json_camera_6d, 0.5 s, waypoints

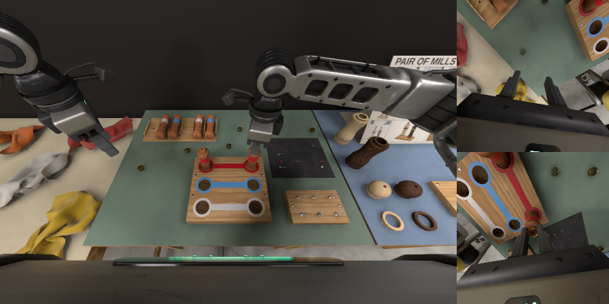R 76 -14 429, 0 57 82, 24 -79 56, 19. L -291 -20 367, 0 57 82, 64 63 -44, 50. Base. Head 0 55. Camera 485, 0 -57 -82
{"right": {"position": [0.076, -0.014, 0.429], "rotation": [-0.970, -0.199, 0.137, 0.242, -0.794, 0.557], "gripper": 0.019}, "left": {"position": [-0.291, -0.020, 0.367], "rotation": [0.765, -0.528, 0.370, 0.644, 0.627, -0.438], "gripper": 0.050}, "base": [0.000, 0.000, 0.000], "head": [0.000, 0.959]}

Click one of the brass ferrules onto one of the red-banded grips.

{"right": {"position": [0.076, -0.011, 0.433], "rotation": [-0.967, -0.211, 0.145, 0.256, -0.790, 0.557], "gripper": 0.034}, "left": {"position": [-0.290, -0.020, 0.367], "rotation": [0.765, -0.528, 0.370, 0.644, 0.627, -0.438], "gripper": 0.050}, "base": [0.001, 0.000, 0.000], "head": [0.000, 0.958]}
